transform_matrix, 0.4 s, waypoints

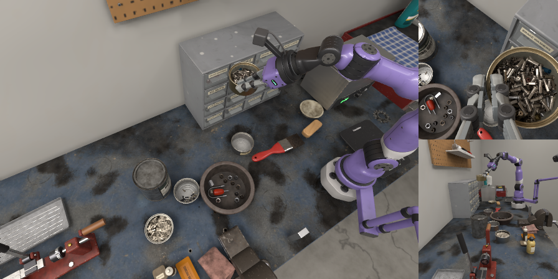R 418 -17 343, 70 -10 -71, -5 -99 9, 5. Camera 404 399 748, 11 -50 -86, -97 -26 2
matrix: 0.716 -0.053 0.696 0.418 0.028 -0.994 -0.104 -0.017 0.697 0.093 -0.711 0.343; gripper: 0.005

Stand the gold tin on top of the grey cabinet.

matrix: 0.689 -0.300 0.660 0.441 -0.178 -0.953 -0.247 -0.115 0.703 0.053 -0.710 0.366; gripper: 0.000
